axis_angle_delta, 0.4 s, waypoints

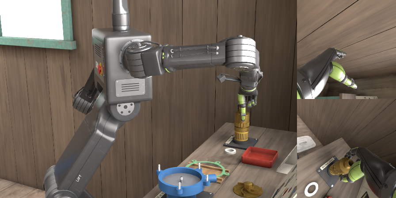R 479 -100 123, 1 0 -100, 43 90 1, 62, tips 15 8 125, 24 85 126, 7 85 126, -10 40 66, -21 40 59. L 298 481 265, 81 -58 11, -59 -77 25, 96, tips 15 12 123, 21 -106 124, 4 -106 125, -13 -107 122, -28 -104 102. Base. Camera -317 -1534 641, 26 93 -27, 96 -28 -2

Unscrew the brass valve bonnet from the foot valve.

right position: -0.3 0.2 0.0; rotation: 0.01 0.03 -1.00 24.8; gripper: 6.1; thumb: 0.0 0.0 0.0; index: 0.0 0.1 0.0; middle: 0.0 0.0 0.0; ring: 0.0 0.0 0.0; little: 0.1 -0.1 0.1
left position: 0.0 0.0 0.0
base: 0.0 0.0 0.0
